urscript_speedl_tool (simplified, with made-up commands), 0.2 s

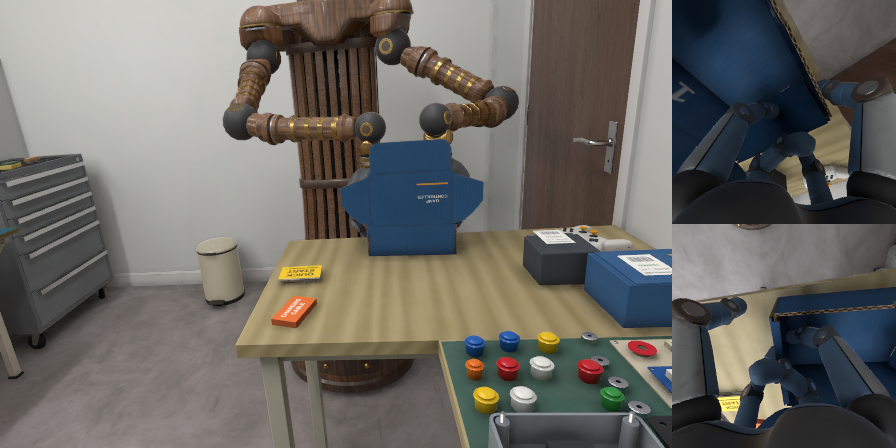R 70 393 1150, -4 100 0, 53 2 -85, 32, tips 0 -80 179, 17 0 178, 1 -28 107, -19 2 179. L 284 380 1123, 13 99 -2, -8 3 100, 24, tips 0 69 179, 21 -2 181, 0 25 114, -14 -3 178. Base. Camera 440, -2 31 95, 100 8 0

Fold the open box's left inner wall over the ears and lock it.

right: speedl(in_tool([0.000, 0.000, 0.000, 0.00, 0.00, 0.00]), a=5)
right: rq_move(209)
right: set_thumb([0.000, 0.000, 0.000])
right: set_index([0.000, 0.000, 0.000])
right: set_middle([0.000, 0.000, 0.000])
right: set_ring([0.000, 0.000, 0.000])
left: speedl(in_tool([0.000, 0.000, 0.000, 0.00, 0.00, 0.00]), a=5)
left: rq_move(245)
left: set_thumb([0.000, -0.005, 0.000])
left: set_index([0.000, 0.000, 0.000])
left: set_middle([0.000, 0.000, 0.000])
left: set_ring([0.001, 0.006, 0.000])
set_base([0.000, 0.000, 0.00])
